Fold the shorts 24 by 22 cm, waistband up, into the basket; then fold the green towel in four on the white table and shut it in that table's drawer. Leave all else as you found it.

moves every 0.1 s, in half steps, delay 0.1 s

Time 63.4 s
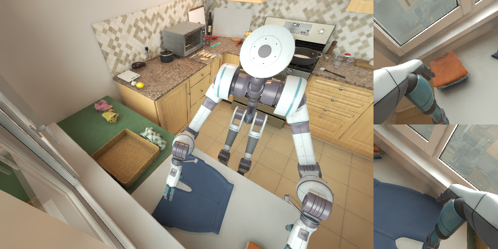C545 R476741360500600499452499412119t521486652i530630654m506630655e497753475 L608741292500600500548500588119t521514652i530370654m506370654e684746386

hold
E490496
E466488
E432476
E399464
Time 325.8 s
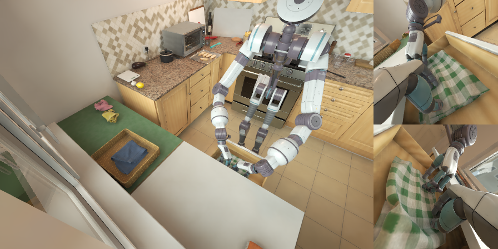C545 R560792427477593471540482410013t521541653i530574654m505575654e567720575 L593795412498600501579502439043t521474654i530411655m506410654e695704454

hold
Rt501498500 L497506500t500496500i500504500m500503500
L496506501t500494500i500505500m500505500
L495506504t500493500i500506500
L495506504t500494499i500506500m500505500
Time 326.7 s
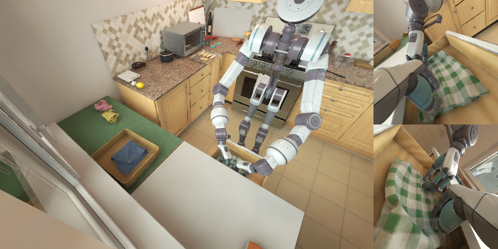C545 R560792427477593471540482410013t521541653i530574654m505575654e567720575 L592795413498600501579502439025t521466654i530422655m506419655e695704454

L494506505t500494500i500506500m500506500
L495506504t500493500i500506500m500505500
L495506504i500506500m500505500
L494506505t501492500i500506500m500506500e499498498
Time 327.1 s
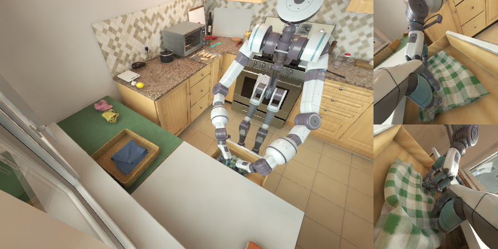C545 R560792427477593471540482410012t521542653i530574654m505575654e567720575 L591795413498600501579502439014t521461654i530429655m506426655e694704454

L494506505t501492499i500507500m500505500
L495506504t501491499i500507499m500506500
Lt500491499i500507499m500506500
Lt500497499m500506500
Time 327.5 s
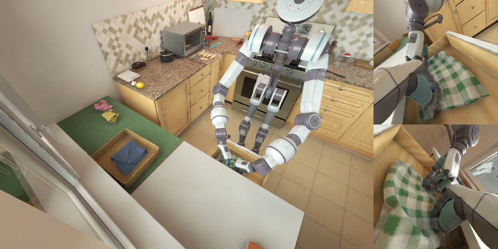C545 R560792427477593471540482410013t521542653i530574654m505575654e567720575 L590795414498600501579502439002t521456654i530435655m506432655e694704454

Li500503499m500506499
Rt502498500 L498506501t501490497i500506498m500502498
Lt502479493i499512495m500504497
Lt504469489i499519492m500506496
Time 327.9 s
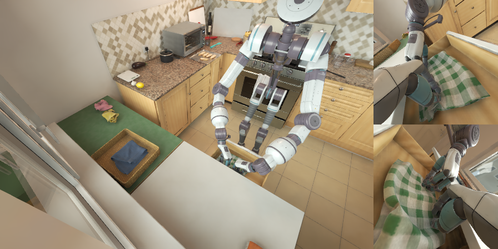C545 R560792427477593471540482410012t521542653i530574654m505575654e567720575 L590795414498600501579502439000t521456654i530436655m506437654e694704454

R499506498 Lt504468487i499520491m501508496
Rt501502500 Li498520491m501508496
Rt501505499i500498500m500499500
Rt501507498i500497499m500498499
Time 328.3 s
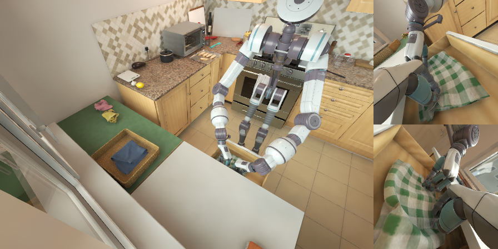C545 R560793427477593471541482410012t521542653i530574654m505575654e567720575 L590795414498600501579502439000t518452653i529437655m506436654e694704454

R499506498
Rt501503500
Rt501500500
hold
L500500500
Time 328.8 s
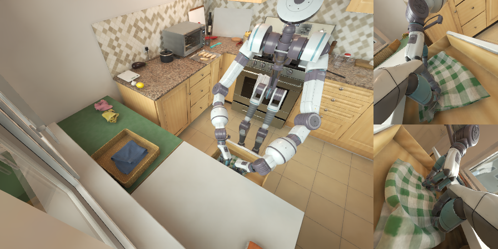C545 R560793427477593470540482410005t521547652i530571653m506573653e567720575 L590795414498600501579502439000t518452653i530437655m506436654e694704454

Rt500499501i500501501m500500501 L500496500
L500492500
L500490500
L500492500
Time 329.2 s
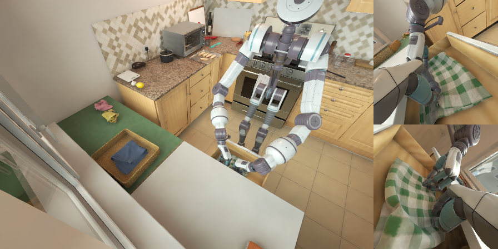C545 R560793427477593470540482410006t521547652i530572654m505573654e567720575 L590794414498600501579502439000t518452653i530437655m506436654e695704454

Rm500499500 L500496500
Rt500498501 L500498500
L499500498
L496502495
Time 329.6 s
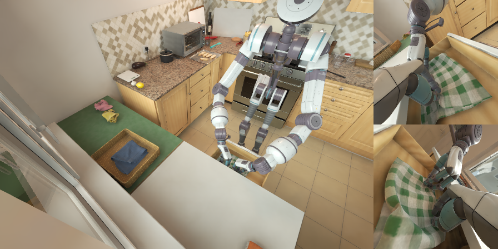C545 R560793427477593470540482410005t521547652i530572654m505572654e567720575 L590792414498600501579502439000t518452653i530437655m506436654e695703453

L494502492
L491500489
L489500486
L486502485
